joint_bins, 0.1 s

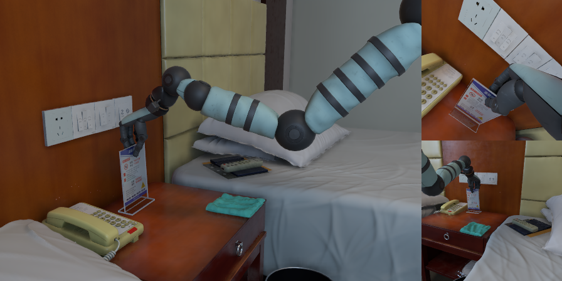R joints -12 39 78 20 -74 -13, 689 113 728, 9 0 -100, 99 7 9, 0, tips 15 37 123, 21 51 125, 5 50 124, -11 49 122, -28 49 109. Torso joints 42. Base. Camera 43 991 1007, 41 -88 -22, -91 -42 0

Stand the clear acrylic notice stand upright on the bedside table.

128 128 127 126 129 130 0 128 128 128 128 128 128 128 128 128 128 128 128 128 128 128 128 128 128 128
